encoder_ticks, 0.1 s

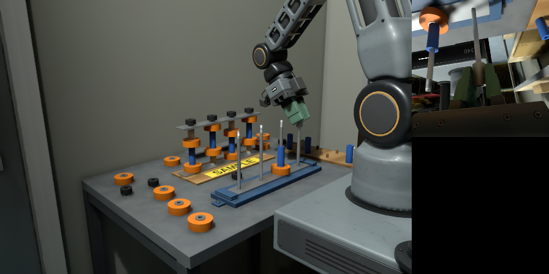R joints 15 14 117 -8 80 -11, 334 -99 1010, -54 0 -84, 0 -100 0, 16. Torso joints 506. Base. Camera -170 634 1182, 75 -62 -25, -64 -77 -3
2217,2211,3382,1958,2962,1920,16,506,0,0,2048

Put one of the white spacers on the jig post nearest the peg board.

2217,2245,3395,1957,2915,1927,0,506,0,0,2048
